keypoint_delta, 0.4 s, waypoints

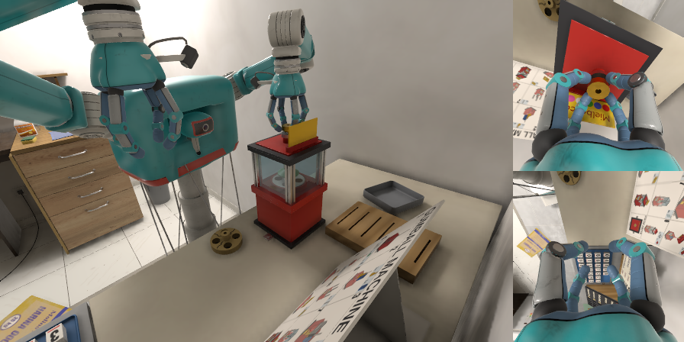R -165 102 321, -1 100 0, -9 0 -100, 43, tips 0 -28 123, 28 0 123, 0 28 123, -28 0 123. L 69 170 584, 0 100 0, -27 0 96, 33, tips 0 24 123, 23 0 123, 0 -23 123, -23 0 122. Base. Camera 484, -3 45 89, 100 7 0

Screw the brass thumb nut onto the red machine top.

R500500500t500500500i501500500m500500499r499500500 L500487499476499494523500509t500502500i502500500m500497500r498500500
